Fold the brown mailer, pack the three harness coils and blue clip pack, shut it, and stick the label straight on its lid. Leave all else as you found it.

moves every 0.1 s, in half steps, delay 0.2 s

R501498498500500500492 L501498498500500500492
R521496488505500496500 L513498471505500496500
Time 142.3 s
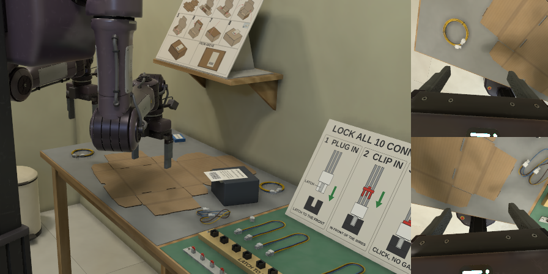C518 R463631592500600500582500442110e455579501 L397626677500600500582500442110e369576591

R553494474514500492460 L530498431514500492460
R572492462518500489460 L541498403518500489460
R578490459519500486460 L543498396519500486460
R576490461519500486460 L542500400519500486460
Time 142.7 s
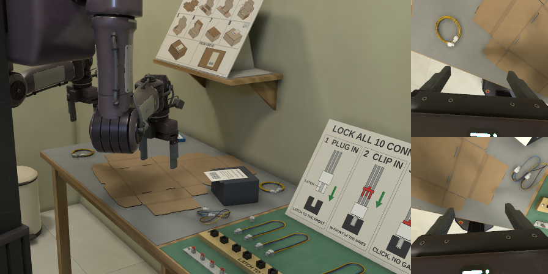C518 R473630587505600508582500442083e456578493 L402626665505600508582500442095e366578576

R575490466519500486460 L543502404517500487460
R576490468519500486460 L542502407517500487460
R574490468519500486460 L542502407519500486460
R553494474514500490500 L530502429514500490463
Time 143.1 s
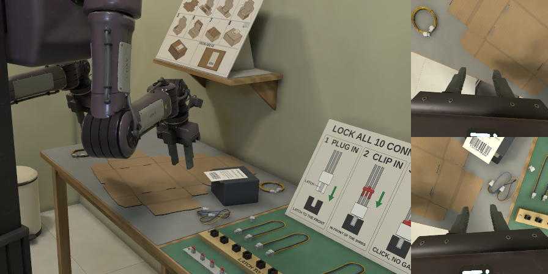C518 R490628579515596522582500442026e453575481 L412626643515596522582500442037e358577553

R523496487 L511500468
hold
hold
hold
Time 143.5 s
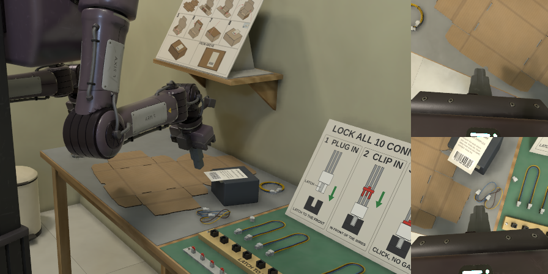C518 R498627576519594528582501443000e449574479 L416627633520594528582500442000e352574547

hold
R496498495
R494498493 L496498495
L497498497
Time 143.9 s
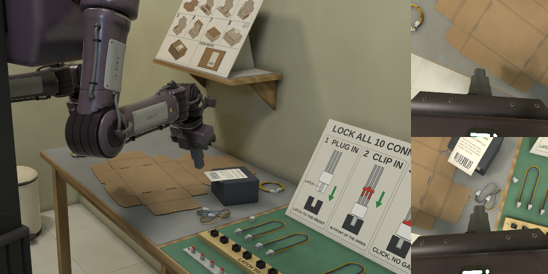C518 R498627576519594528582500442000e449574478 L416627634520594528582500442000e352574547

R498498499
hold
hold
L498498499
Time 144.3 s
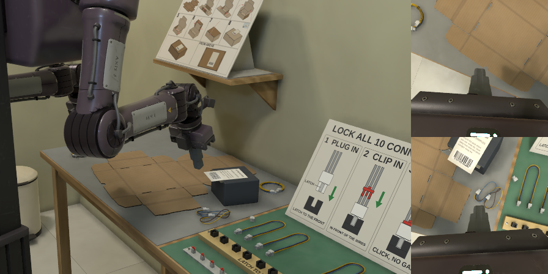C518 R497627576519594528582500442000e449573478 L416627633520594528582500442000e352574547

B500503497
B501511492
B502520485
B503528479
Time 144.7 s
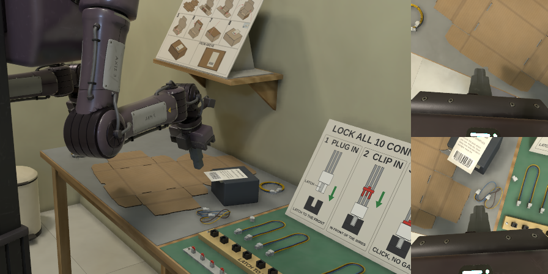C518 R497627575519594528581500442000e449573478 L416626634520594528581500442000e351574547

B504536473
B505543468
B506549463
B507554459
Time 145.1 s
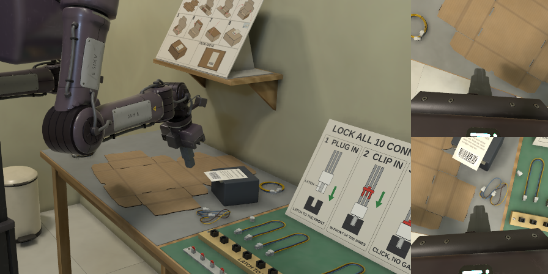C518 R489627578522594526576500435000e433573485 L413626643522594526576500435000e341574562

B508558456
B508561454
B508562453
B508562452
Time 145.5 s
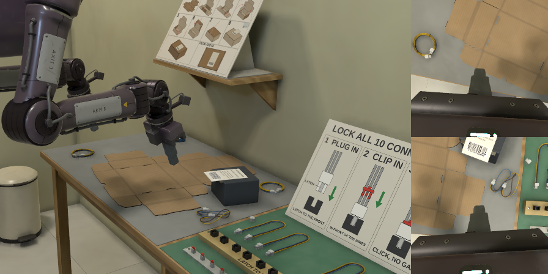C518 R477627584525594523567500426000e408573499 L410626658525594523567500425000e329574588

B508561453
B508559455
B507555458
B506550462
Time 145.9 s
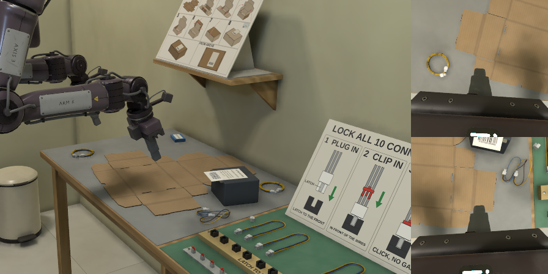C518 R466627590528594519557500418000e390573513 L410627673528594519556500417000e321574610

B506544466
B505538471
B503531477
B502523483
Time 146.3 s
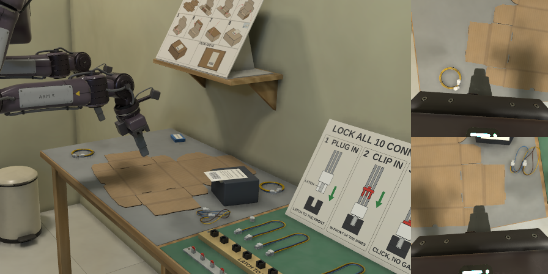C518 R458627597530594516547500412000e373573530 L411627686530594516547500412000e316574635

B501514489
hold
L500498494
hold
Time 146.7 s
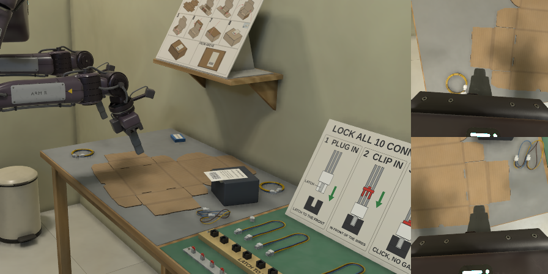C518 R454626601531594514543500410000e364573539 L412627691531594514542500409000e314574647

hold
hold
R497498503
hold
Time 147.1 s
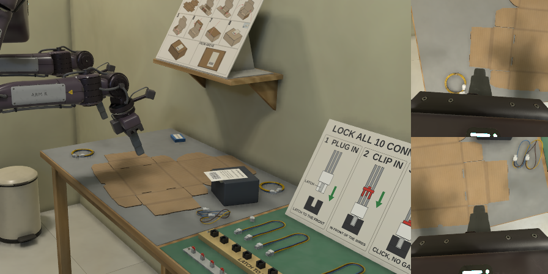C518 R455627599531594515543500410000e365573538 L412626690531594515543500410000e314574646

hold
hold
E498500
E482498
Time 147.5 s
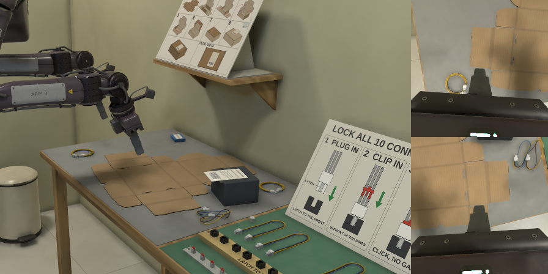C518 R455627600531594515543500410000e365573538 L412627690531594515543500410000e314574646

E454496
E428493
E417493
E428494
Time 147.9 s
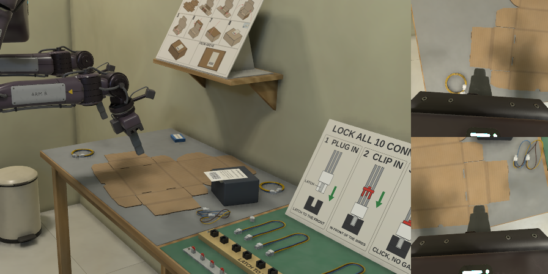C518 R455627600531594515543500410000e365573538 L412627690531594515543500410000e314574646

E455496
hold
hold
hold
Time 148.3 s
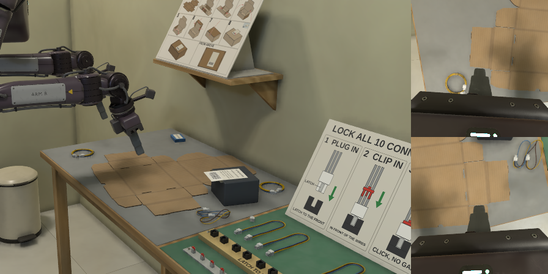C518 R455627600531594515543500410000e365573538 L412627690531594515543500410000e314574646

hold
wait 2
R533522515 L539522504
R570546531 L579546506
R586554537 L597554509
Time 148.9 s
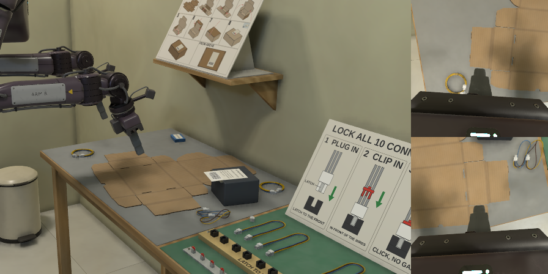C518 R456627600531594515543500410000e367575540 L413627690531594515543500410000e317575647

R585552536 L599552510
R579550534 L593550508
R575550533 L588548505501498498500
R575550533 L588550505
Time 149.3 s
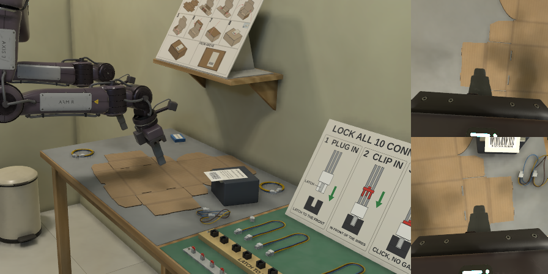C518 R475640608530594515543500410000e385578552 L435640693530594514543500410000e338578652

R573554532501498498500 L586554505e596486534
R560566527 L571568505e586480537
R542574520 L551576506e576476537
R518556509 L523556500e549482529
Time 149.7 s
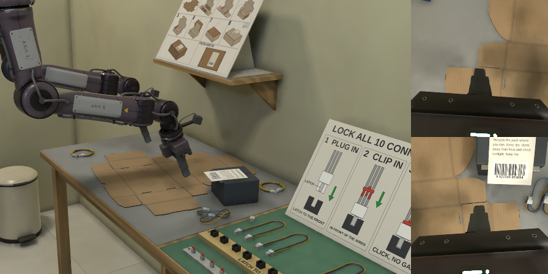C518 R492652616531594515543500410000e402576562 L455652694530594515543501410000e358575659

R502530501 L501530498e521492519
R493512497 L493512497
hold
hold
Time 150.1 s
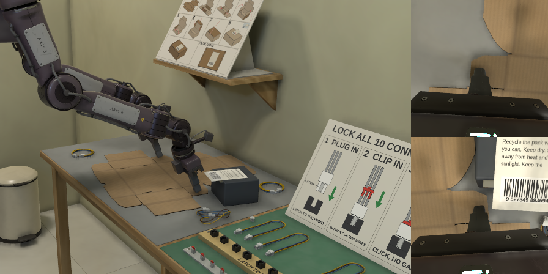C518 R496663618531594515544500410000e408574566 L460663695531594515543500410000e364573663

R500502500
R498502499 L496504500
R487502501 L484504503
R473502505 L470504506
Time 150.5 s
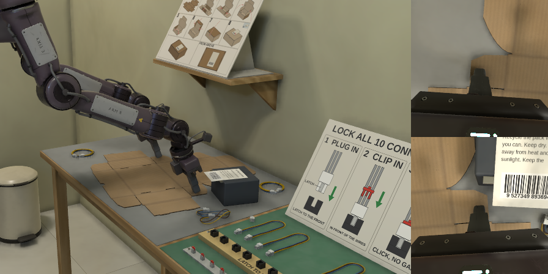C518 R495663618531594515544500410000e408574566 L460663694531594515543500410000e364573663

R459504506 L459504506
R457504505 L457504505
R459504506 L459504508
R464504506 L463504507
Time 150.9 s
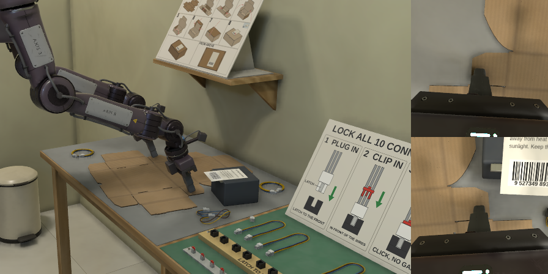C518 R490663618532594515543500410000e402576564 L454663695532594515543500410000e357576661

R475504503 L477492504
L489482507
L498486527
L496500545
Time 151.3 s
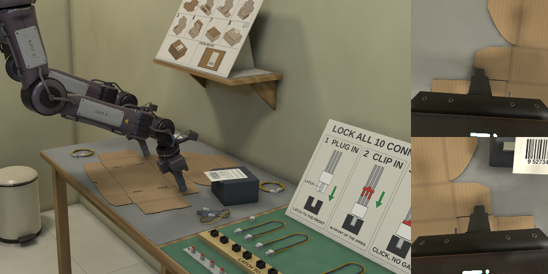C518 R485663619531594515543500410000e399577563 L449661697531594515543500410000e352577661

L496512533
L498518512
L498514499
hold
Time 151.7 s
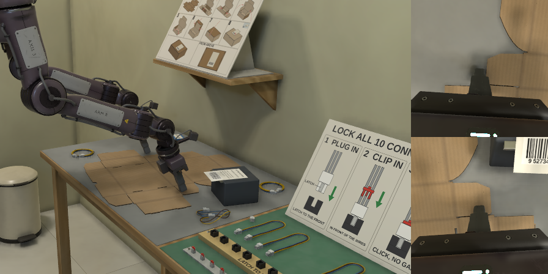C518 R485663619531594515543500410000e399577563 L448663703531594515543500410000e353576663

L498502499
hold
hold
Le499500519
Le493500536
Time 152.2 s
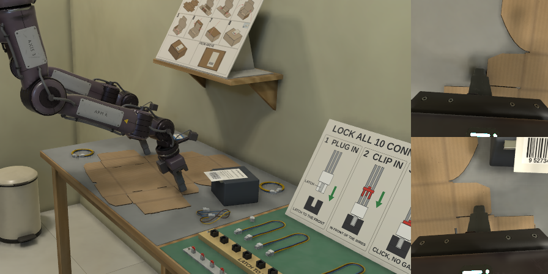C518 R485663619531594515544500410000e399577563 L448663703531594515543500410000e354576664

Le491500540
L500502500e495498541
Le497494542
R496508499 L504502495
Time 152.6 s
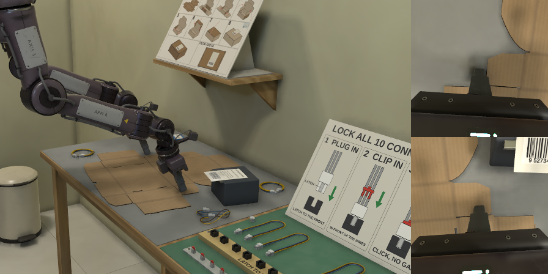C518 R485663619531594515544500410000e399577563 L448663703531594515543500410000e351576671

R496514499 L512500490
R496516499 L513498488
L509498493
L507494494493502497500
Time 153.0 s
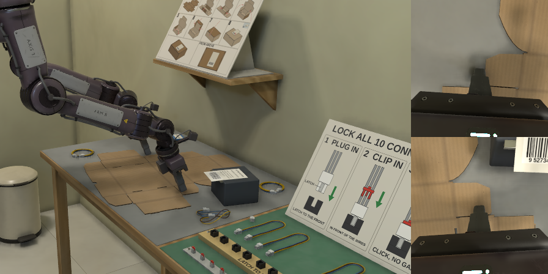C518 R485663619532594515543500410000e399577563 L450663702531594515544500410000e352575674

L505488491486502492500
L504480489480500490500
L506474485475500488500
L509472482470502484500e502502488
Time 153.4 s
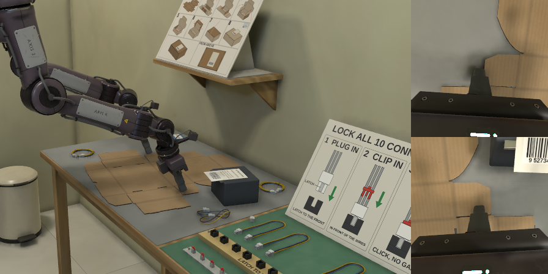C518 R485663619532594515543500410000e399577563 L450661702534594507543491410000e351576673

L510472478468502483500
L513474473466500483500
L515478467468500483500
L518478458480502490500
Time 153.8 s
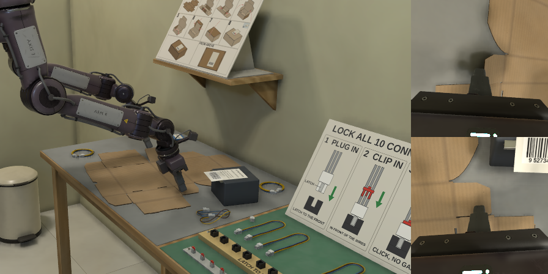C518 R485663619532594515543500410000e400577563 L451655700545588485541465416000e353576670

L520478452494502498500
L523484445503502503500
L526490443509500505500
L524494447515500506500
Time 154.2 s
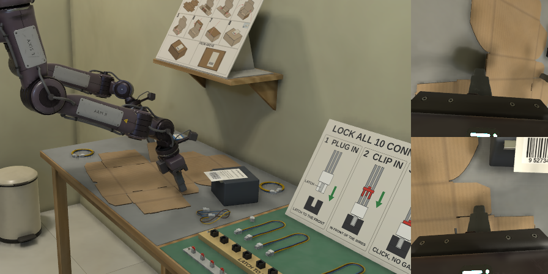C518 R485663619532594515543500410000e400577563 L455650691548585479539458418000e354576666

L524504447517500506500
L523516451512500507500
L521526455511500506500
L516536463507500503500
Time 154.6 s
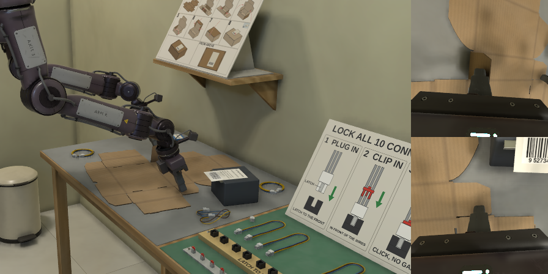C518 R485663619532594515543500410000e399577563 L461651680543589488541469414000e354576664

R497514497 L512542473
R514500490 L506544483
R537482482 L504538491
R544484468500502500500 L500524496
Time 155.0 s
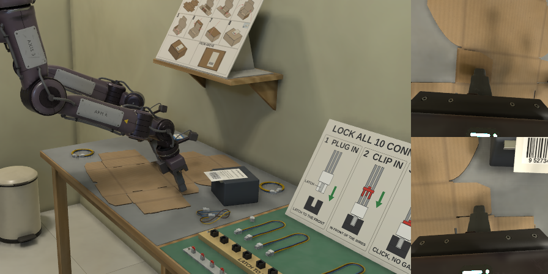C518 R486663619531594515544500410000e400577563 L464660674542590491541473413000e359575664

R530500460
R516512470
R506514489
R499510504
